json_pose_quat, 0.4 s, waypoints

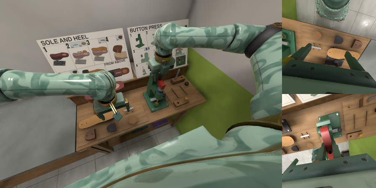R 432 -240 241, 1 -1 -100, -1 -100 1, 20. L 348 20 181, 0 0 -100, 0 100 0, 110. Base. Camera 128 -26 603, 55 -21 -81, -35 -94 0
{"right": {"position": [0.432, -0.240, 0.241], "rotation": [0.005, 1.000, -0.004, 0.004], "gripper": 0.020}, "left": {"position": [0.348, 0.020, 0.181], "rotation": [0.001, 0.000, 1.000, -0.002], "gripper": 0.110}, "base": [0.000, 0.000, 0.000]}

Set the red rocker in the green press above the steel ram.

{"right": {"position": [0.431, -0.240, 0.231], "gripper": 0.010}, "left": {"position": [0.348, 0.020, 0.182]}}
